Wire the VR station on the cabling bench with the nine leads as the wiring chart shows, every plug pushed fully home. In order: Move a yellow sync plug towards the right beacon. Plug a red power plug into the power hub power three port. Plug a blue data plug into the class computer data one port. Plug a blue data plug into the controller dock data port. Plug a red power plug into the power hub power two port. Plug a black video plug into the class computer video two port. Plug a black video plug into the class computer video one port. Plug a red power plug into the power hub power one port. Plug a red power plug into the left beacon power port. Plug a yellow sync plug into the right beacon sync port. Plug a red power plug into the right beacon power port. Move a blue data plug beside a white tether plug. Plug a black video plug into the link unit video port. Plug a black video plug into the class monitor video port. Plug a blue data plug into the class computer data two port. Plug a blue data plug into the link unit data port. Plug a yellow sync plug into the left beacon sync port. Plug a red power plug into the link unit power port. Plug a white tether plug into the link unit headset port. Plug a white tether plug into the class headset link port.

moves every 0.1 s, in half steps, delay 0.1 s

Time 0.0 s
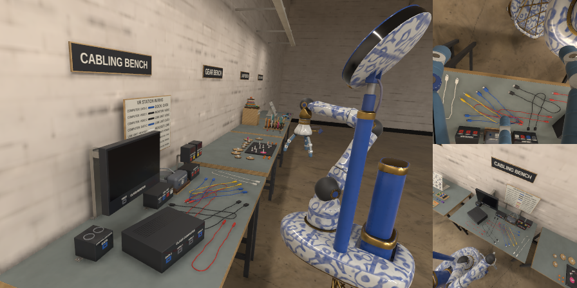C514 R620585605500600500437500423142t500418647i571541647m429541647e678541550

hold
R474508501
R432524505500498500500
R405532508500496500500
R401534506500496500500
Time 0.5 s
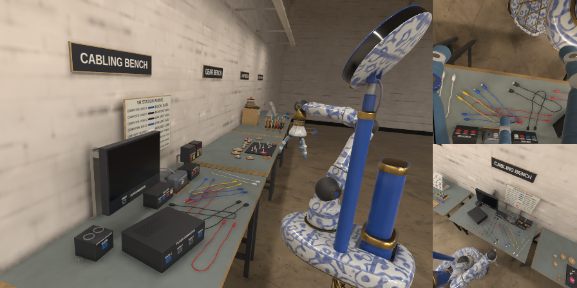C514 R611588605500600500438500422142t500418647i571541647m429541647e674539552

R402534505501496501500
R401534506501496501500e428482530
R399534507e427488533
R399534507501496501500
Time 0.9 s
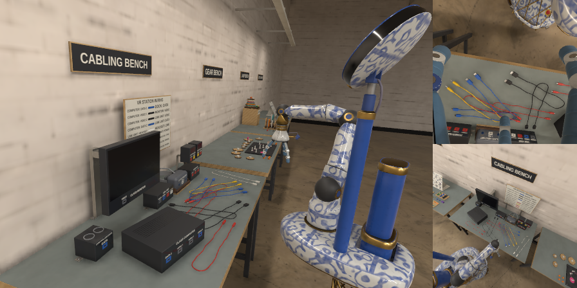C514 R589596606501600499440500420142t500418647i571541647m429541647e657533559

R401532506
R401534506501496504500
R399534507501496504500
R399534507501496501500
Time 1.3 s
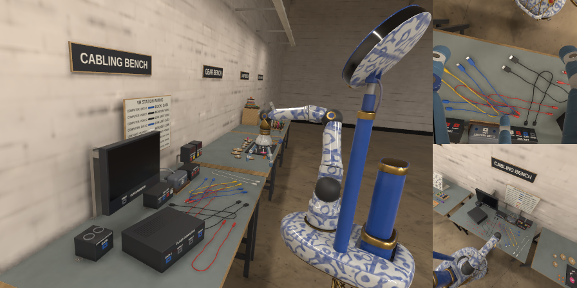C514 R567604607501600499442500419142t500418647i571541647m429541647e641534569

R398536506501496501500
R401536506503496503500
R402536507503496503500
R399536507
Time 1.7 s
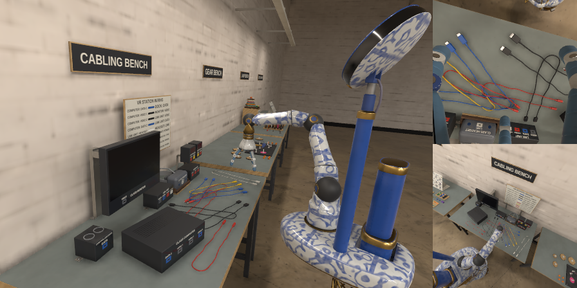C514 R546611609501600500444500417142t500418647i571541647m429541647e625543582

R425526503501498501500
R467512500
hold
hold
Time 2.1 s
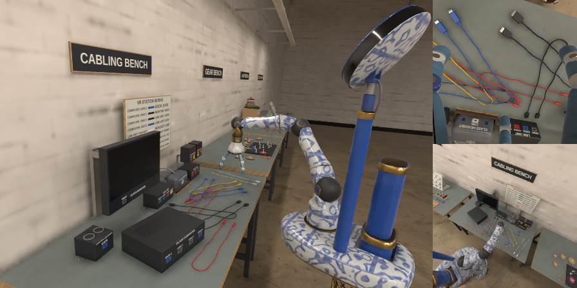C514 R533615609501600500445500416142t500418647i571541647m429541647e612550588

hold
hold
hold
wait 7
B502497503
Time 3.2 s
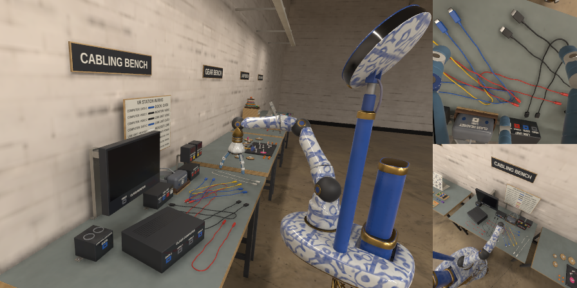C514 R533616609500600500445500416142t500418647i571541647m429541647e612550588

B508489511
R500500503 B517480522
B524471532
B531463541
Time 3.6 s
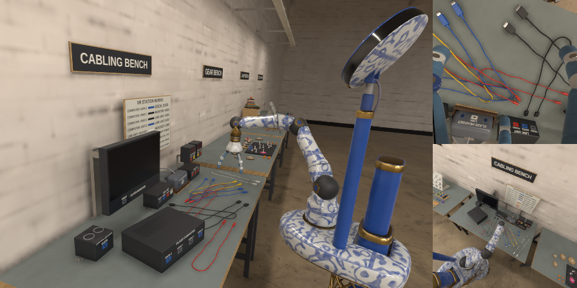C514 R528615613500600500451500413142t500418647i571541647m429541647e608550596

B536458547
B539454550
B540453552
B539454551
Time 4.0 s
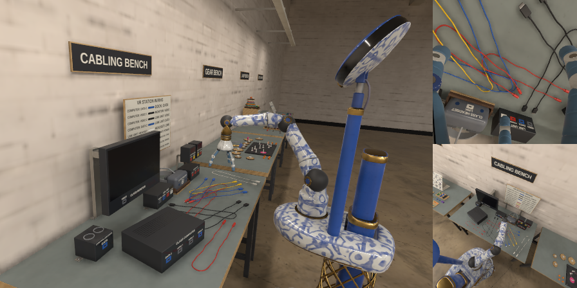C514 R516616619500600500462500407142t500418647i571541647m429541647e599550611

B536457548
B531463541
B525470532
B517479523
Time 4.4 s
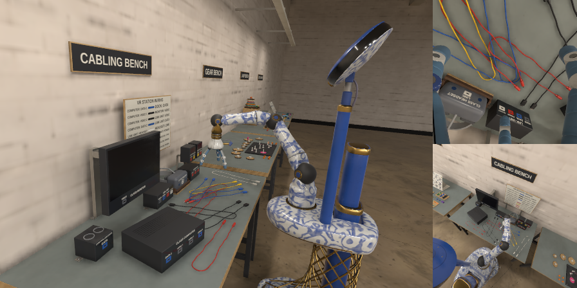C514 R503616624500600500475500403142t500418647i571541647m429541647e586550628

B509489512
hold
hold
hold
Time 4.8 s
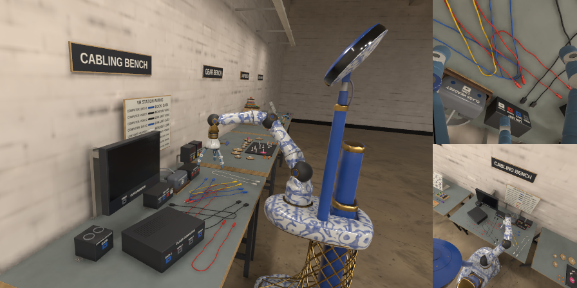C514 R500615625500600500478500402142t500418647i571541647m429541647e581550633

hold
hold
hold
R499498501
R498492507503504506500
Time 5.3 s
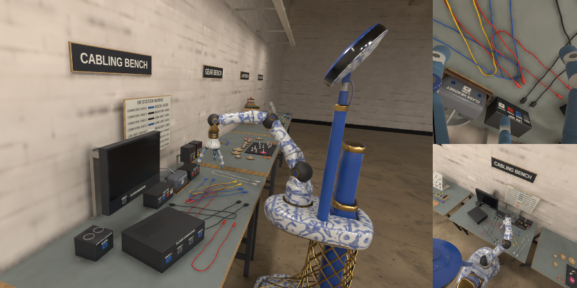C514 R500615625500600500478500402142t500418647i571541647m429541647e581550633

R493484517508512512500
R493472528512518519500
R488460538514524528500e540472491
R485446546518530535500e550466487
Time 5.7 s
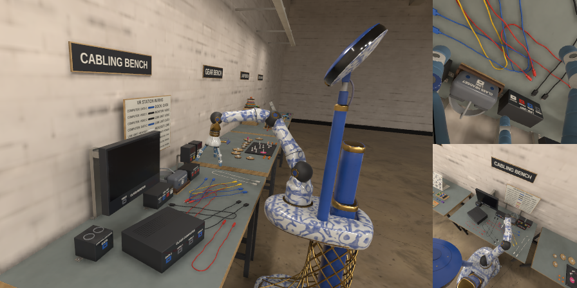C514 R498611630489599507468503405142t500418647i571541647m429541647e585547631

R483432550522534542500e558458475
R484420552524534548500e566452462
R488412546525534555500e569450449
R489406539524530559500e570450432
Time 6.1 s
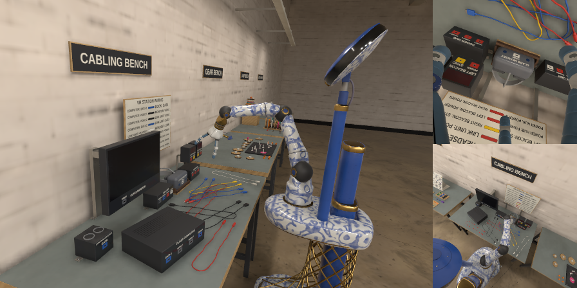C514 R494595641462588529444503417142t500418647i571541647m429541647e597538626

R492408524524524559500e563454414
R493420507522516558500e551460401
R489436488520506552500e536466387
R483456472520492541500e514476375
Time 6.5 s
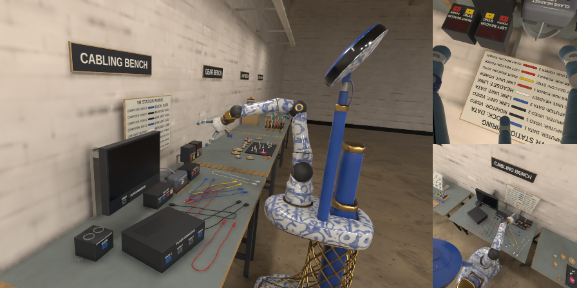C514 R490574645432554550434486426142t500418647i571541647m429541647e612527603

R473474455527476527500e493490369
R464486439538460509500e472504367
R454496425552446489500e453516370
R448506415567434470500e437530376
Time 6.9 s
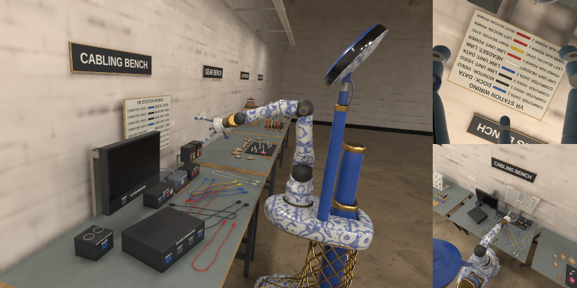C514 R484569634417536543454498411142t500418647i571541647m429541647e610526582

R453530418579428450500e423544387
R463556444583428434500e407556414
R485584495577436421500e392562452
R509600549558454418500e389560490
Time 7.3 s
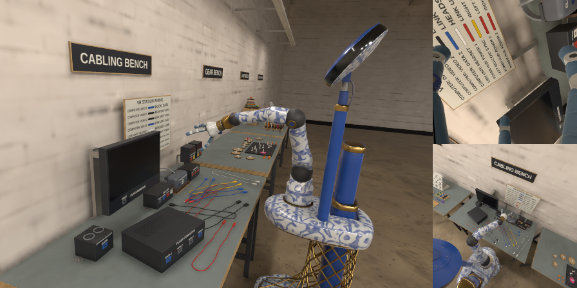C514 R475580620418553523514558419142t500418647i571541647m429541647e593535558

R531600582543470419500e394554520
R551596599528480421500
R569592607520488420500
R585584609513494424500
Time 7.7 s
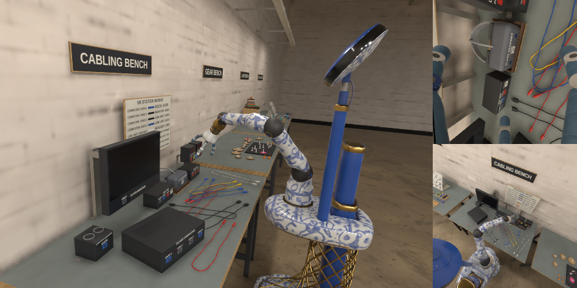C514 R484603639457585529566552446142t500418647i571541647m429541647e570547560

R595572603505500428500e433550569
R601558595501504432500e444546575
R599546583498506438500e454544571
R595536570496508445500e461542567
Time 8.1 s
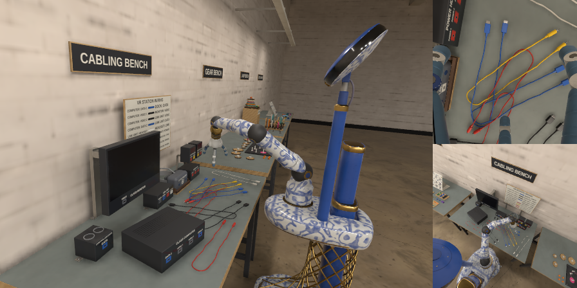C514 R507619661506594533584513448142t500418647i571541647m429541647e554559575

R586526560495508453500e471538561
R574518546494508460500e480534556
R559510536493508468500e485528546
R545506527496506477500e488520538
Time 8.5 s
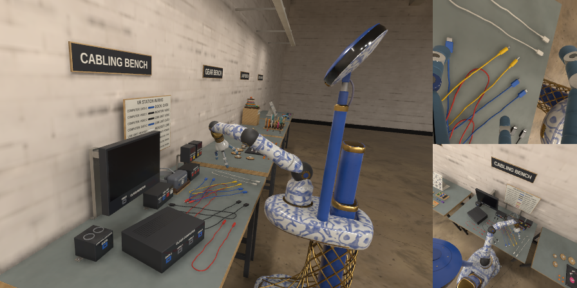C514 R526624673539588527580482443142t500418647i571541647m429541647e548567588

R530504516497504484500
R515502508
R504500502500502497500
R500500500
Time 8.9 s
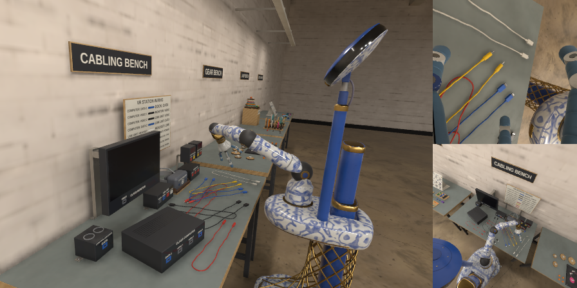C514 R532625677549584524576473441142t500418647i571541647m429541647e546570594

hold
R500500500
R500510500t500504500i496498500m504498500
R499534499t500510500i491495500m509495500e485528489
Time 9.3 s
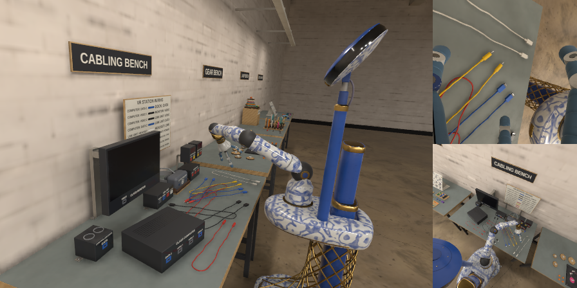C514 R532626677549584524576473441142t500419647i570540647m430540647e546571594

R496562498t500512500i490494500m510494500e473556482
R495584497t500510500i491495500m509495500e467576481
R495594497t500507500i491495500m509495500e474572486
R497588500t500505500i491495500m509495500
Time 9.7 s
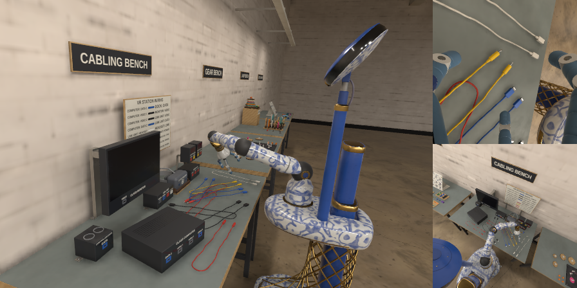C514 R531640676549584524576472441120t500432647i559534647m441534647e541581591

R501574501t500505500i491495500m509495500
R505554503t500506500i491495500m509495500
R507532502t500507500i491494500m509494500
R504514502t500508500i490494500m510494500
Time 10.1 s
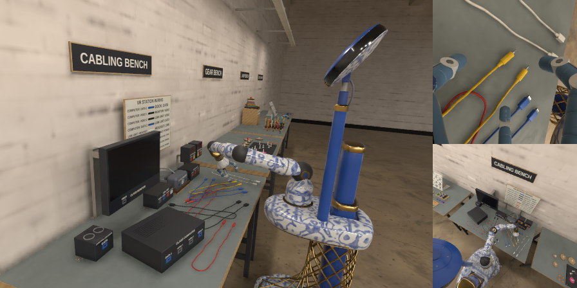C514 R531655676549584524576472441098t500439647i548528647m452528647e538590591

Rt500508500i490494498m510494498
Rt500508500i490494493m510494493
Rt500508500i490494489m510494489
Rt500508499i490494488m510494488
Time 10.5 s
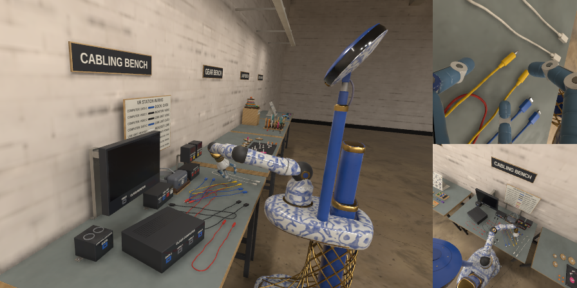C514 R532656677549584524576473441071t500449647i535520643m465520643e538591591

Rt500511493i490495492m510495492
Rt500512489i491495496m509495496
Rt500512488i492495499m509495499
Rt500511492i495497500m505497500
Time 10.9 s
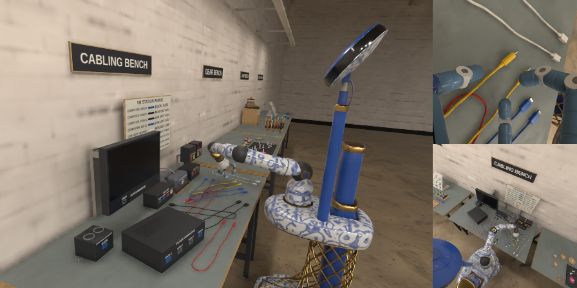C514 R532656677549584524576473441044t500464638i523513633m477513633e538591591

Rt500509496i496498500m504497500
Rt500507499
Rt500505500i498499500m502499500
Rt500504500
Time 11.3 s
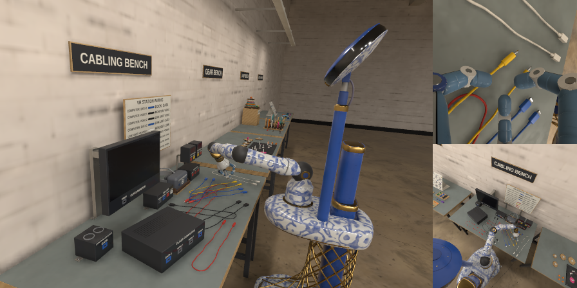C514 R532656677549584524576473441029t500475633i518511633m482510633e538591591

Ri499499499m501500499
Rt500505497i494497496m506497496
Rt500503500i499500500m501500500
Rt500503498i496498498m504498498
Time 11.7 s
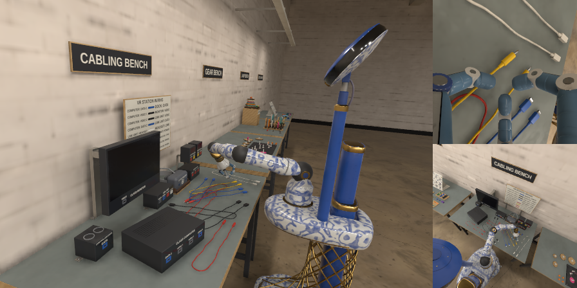C514 R532656677549584524576473441020t500480631i515509631m485509631e538591591

Rt500500501i503501502m497501502
hold
hold
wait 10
R508508503
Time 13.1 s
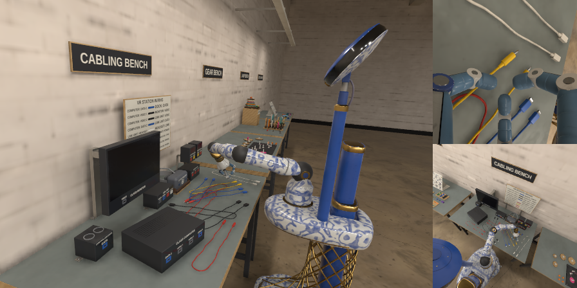C514 R532656677549584524576473441023t500480632i517510632m483509632e538591591

R516516509
R522524515
R525530518500498500500
R522530515
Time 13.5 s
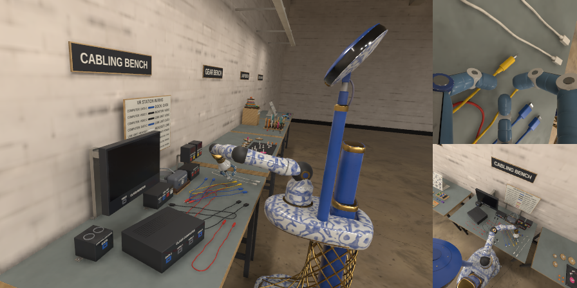C514 R535659679549584524576472441023t500480632i517510632m483509632e538592592

R515526511
R508522506
R501518501
R500516500
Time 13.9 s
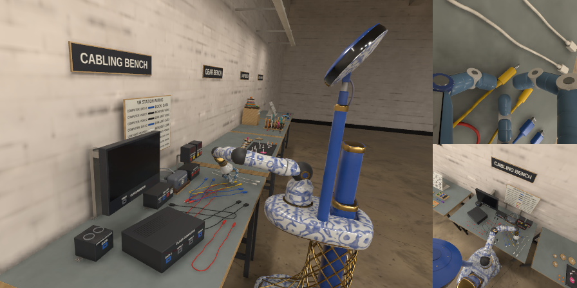C514 R538665681549584524576472442023t500480632i517510632m483509632e538595593

R500516500
R500514500
R500510500
Rt500499501
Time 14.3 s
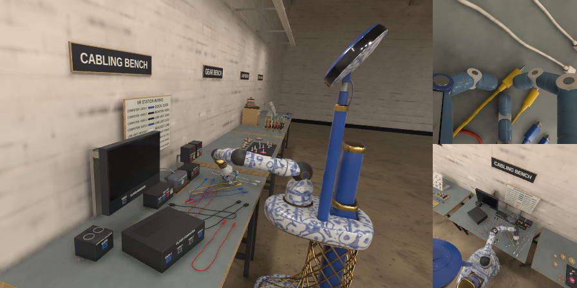C514 R538668681549584525576473441023t500481632i517510632m484510632e537596593

hold
hold
R501506499t500504501i496498500m503497500
R501504499
R501502499i496498500m504497500
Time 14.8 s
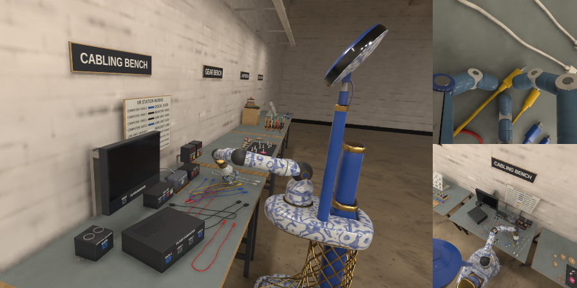C514 R538668681548584525577473441019t500483632i516509633m485509632e537596593

Rt500504500i496498500m504497500
Rt500504500i496498500
Rt500504500i496498500m504498500
Rt500504500i500501500m504498500
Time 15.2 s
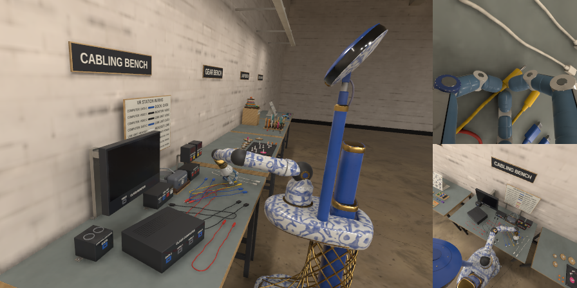C514 R538668681549584525576473442010t500488632i512507633m489506632e537596593

Rt500504500i501500500m504498500
R500496500t500500499i498499499m501499499
R500486500t500501498i494497497m503497497
R501478501t500504497i492495496m506496495
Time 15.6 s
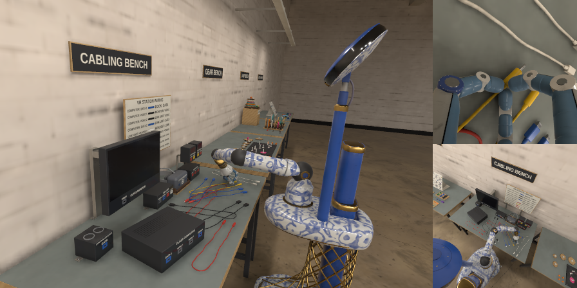C514 R538668681549584524576472442007t500490633i511506632m491506633e537596593

R501474499i494497497m505497496
R500472500
R500476500
R500488500
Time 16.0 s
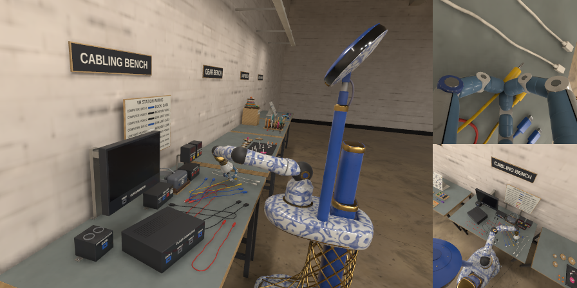C514 R538662681549584524576473442002t500490632i506504630m492506632e538593593

R500496500
hold
hold
R500472500t500505497i497498498m507494495
R499444499501498499500t500509494i492495494m512492490
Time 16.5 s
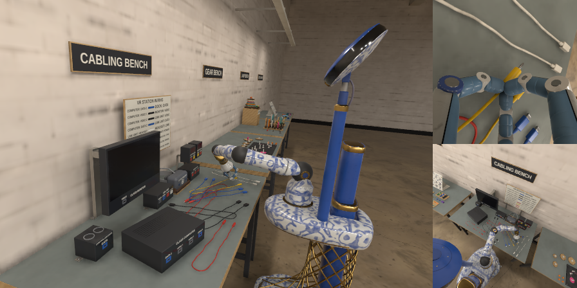C514 R538660681549584524576472442002t500491632i506504630m492506632e538591592

R491422490503488495500i491495494m512491490
R478410479505478490500t500510493i491495493m513491489e505474455
R469406471508472488500t500511492i490494492m514490488e503492438
R462412464511468485500m515490487e502500434
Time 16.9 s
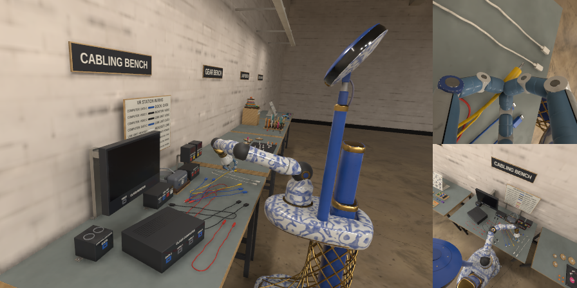C514 R535642678549581533582471450001t500491632i505503630m492506633e540586583

R458414460511468485500t500512491i489493491e504508432
R455416459511468485500m516489486e503518438
R454418458514468485500t500513491i488493490m517489485e506516441
R454420458513468488500t500514490i487492489m517488484e509516444
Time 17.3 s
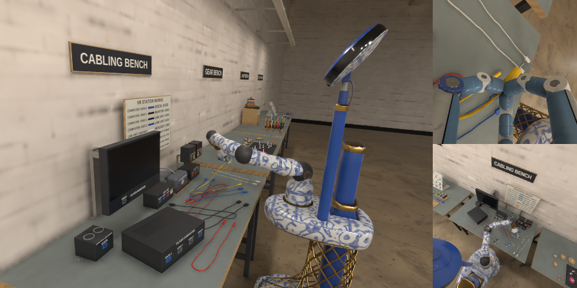C514 R527625671547573549588466466001t500491633i505503630m492506633e541587572

R456418457515468489500t500514489i486492488m518488483e510510448
R454418458515468489500t500515488i485491487m519487482e516504448
R454418458515468489500e512510457
R454418458516468491500t500516487i484491485m520487480e515508457
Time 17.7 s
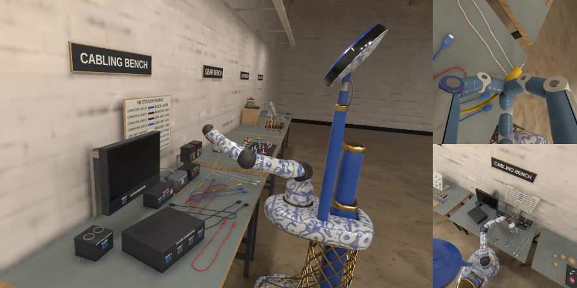C514 R516607662538564567591462485000t500491633i505503630m492506633e543588560

R454418458517468492500i484490485m521486479
R457418458517468495500t500517486i483490484m521486478e519494461
R460416461517468495500i482490483m522486477e516500467
R461414462517468495500t500518485e519492470
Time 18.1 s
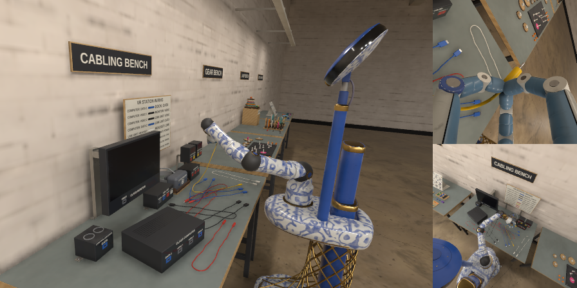C514 R506588653522553582591458502000t500491633i505503630m492506634e547588552

R465412467519468497500i482489482m523485476
R472408472518468500500t500519484i481489481m523484475
R477404478518466500500
R482402483518466500500t500520483i480488479m524484473
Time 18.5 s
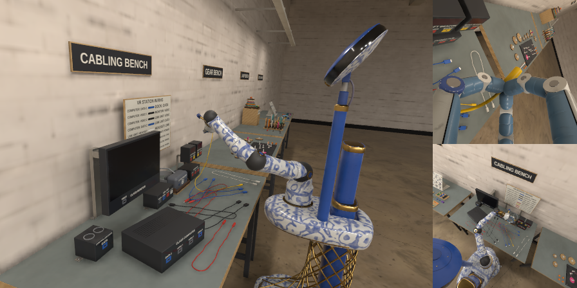C514 R498568645502541591587454518000t500492633i505503630m493506634e552584546

R488402487518468502500
R491400490518468505500t500520482i479487478m525483471
R493400493517466504500
R497398494518466505500t500521481i478487477m526483470
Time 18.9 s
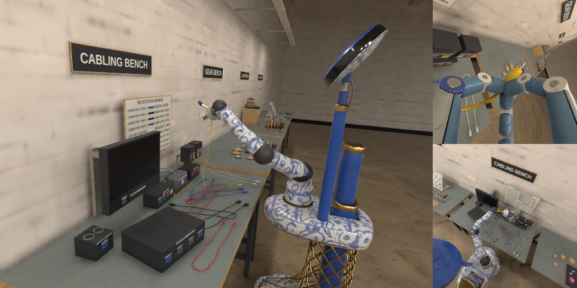C514 R493543642475527593580452535000t500492633i505503630m493507634e561571541

R500398497518468508500i478487476m527482469
R499398499517468507500t500522480i477486475m527482468
R501398501515466508500
R504398502516466509500t500523479i476486473m528482466
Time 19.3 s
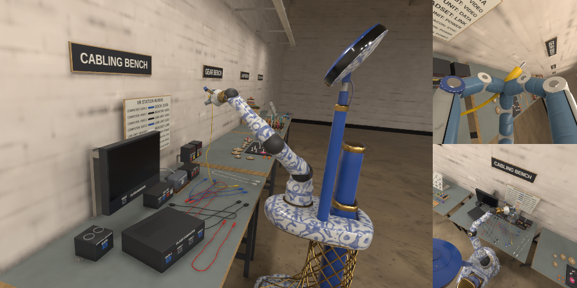C514 R493523641455516588573450547000t500492633i505503630m493506634e569560542

R504398502515466511500
R501404501515468511500t500523478
R501428504511476509500m528481465
R501454501507484507500i476485472
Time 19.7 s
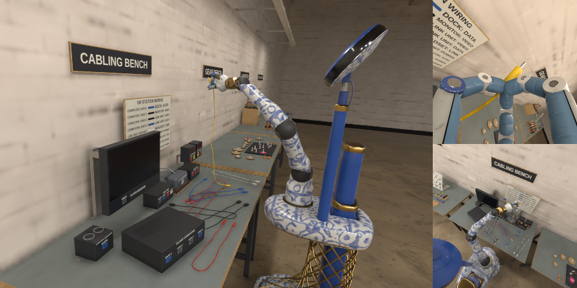C514 R493500641434503575564450558000t500492633i505503631m493507634e583545548

R499464499505488506500t500522480i477486475m527482468
R500466500504488504500t500519483i480488480m524484474
R500466503504488504500t500518485i482489482m522485476
R501466501504488504500
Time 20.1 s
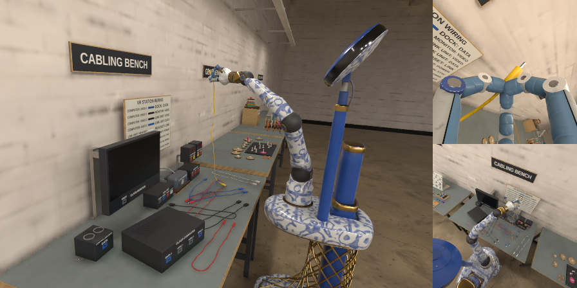C514 R492491641427497568560450563000t500492634i505503631m493507634e589539554

R501466501504488504500
R501464501504488504500
R501466501504490504500
R500466500505490506500
